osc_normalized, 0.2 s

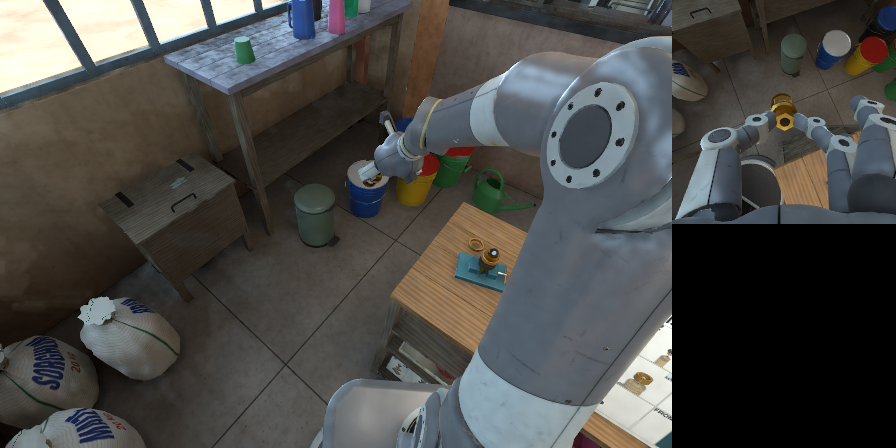R 656 95 1177, 49 27 -83, 49 -87 0, 17, tips 0 -20 175, 30 95 176, 0 20 178, -30 95 176. Base. Head 4 50. Camera 18 162 1723, 64 4 -77, 7 -100 0

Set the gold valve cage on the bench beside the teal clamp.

[0.001, 0.003, 0.000, 0.000, 0.000, 0.000, 0.97, 0.000, 0.000, 0.000, 0.000, 0.000, 0.000, 0.000, 0.000, 0.000, 0.000, 0.000, 0.000, 0.040, -0.001, -0.141, 0.000, 0.000]
